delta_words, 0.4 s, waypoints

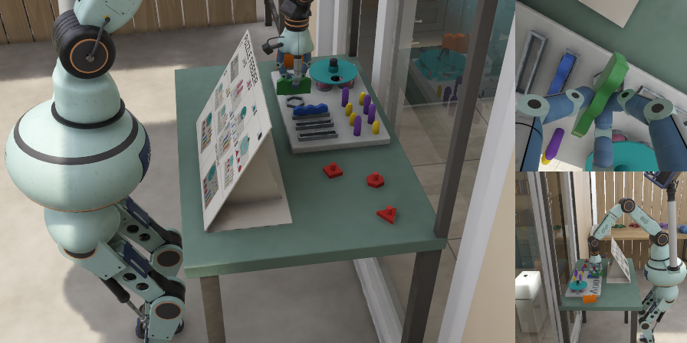R 66 874 1453, -4 100 -5, -10 5 99, 7, tips 0 -17 146, 7 6 144, -6 6 145. Base. Camera 978, -2 63 78, 100 3 0

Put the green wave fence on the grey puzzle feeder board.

R right 39 down 6 near 77 tipnear 1 ccw 1 tipleft 1 close 7t500514493i491492494m511490491 B500500500
